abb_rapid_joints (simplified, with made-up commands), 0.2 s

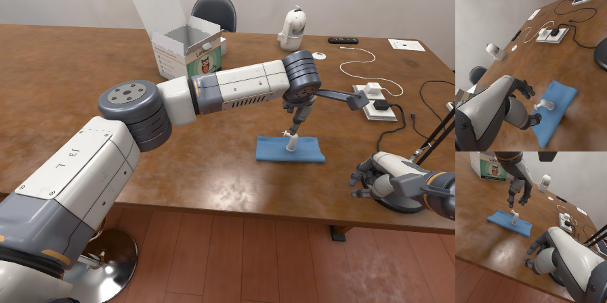R joints 31 108 -49 143 -131 35 -106, 348 -247 119, 8 22 -97, 100 -5 7, 1, tips 15 35 124, 16 58 125, 6 44 74, -10 40 66, -22 39 60. L joints 85 -2 -85 69 55 -68 52, 523 -142 125, 1 -1 -100, -91 41 -1, 42, tips 15 -19 125, 23 -75 125, 7 -75 125, -10 -40 66, -21 -39 60. Torso joints 480. Camera 115 6 514, 61 5 -79, 8 -100 0
T_ROB_R: MoveAbsJ [30.7,107.9,-48.7,143.3,-130.8,34.6,-106.0], v10, fine, tool0;
T_ROB_R: g_MoveTo 1.2;
T_ROB_R: Set_thumb [15.4,34.9,124.4];
T_ROB_R: Set_index [15.9,58.4,125.1];
T_ROB_R: Set_middle [6.3,43.7,74.2];
T_ROB_R: Set_ring [-10.0,39.9,66.3];
T_ROB_R: Set_little [-21.6,38.8,59.7];
T_ROB_L: MoveAbsJ [84.6,-2.4,-84.7,68.6,54.6,-67.9,51.6], v10, fine, tool0;
T_ROB_L: g_MoveTo 41.5;
T_ROB_L: Set_thumb [15.3,-18.6,124.5];
T_ROB_L: Set_index [23.5,-75.3,125.4];
T_ROB_L: Set_middle [6.7,-75.0,125.0];
T_ROB_L: Set_ring [-9.5,-40.3,65.8];
T_ROB_L: Set_little [-21.4,-39.1,59.7];
Set_torso [480.4];

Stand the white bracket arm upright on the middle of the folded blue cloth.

T_ROB_R: MoveAbsJ [30.7,108.5,-47.8,143.4,-129.3,34.6,-106.7], v20, fine, tool0;
T_ROB_R: Set_thumb [15.4,34.7,124.4];
T_ROB_R: Set_index [15.8,58.6,125.2];
T_ROB_R: Set_middle [6.3,43.7,73.5];
T_ROB_R: Set_ring [-10.1,40.0,66.3];
T_ROB_R: Set_little [-20.9,39.5,59.2];
T_ROB_L: MoveAbsJ [87.0,5.5,-84.3,85.0,55.5,-74.0,58.3], v400, fine, tool0;
T_ROB_L: g_MoveTo 41.7;
T_ROB_L: Set_thumb [15.3,-18.4,124.5];
T_ROB_L: Set_index [23.6,-74.6,125.5];
T_ROB_L: Set_ring [-9.5,-39.8,65.8];
T_ROB_L: Set_little [-21.1,-39.1,59.2];
Set_torso [476.6];
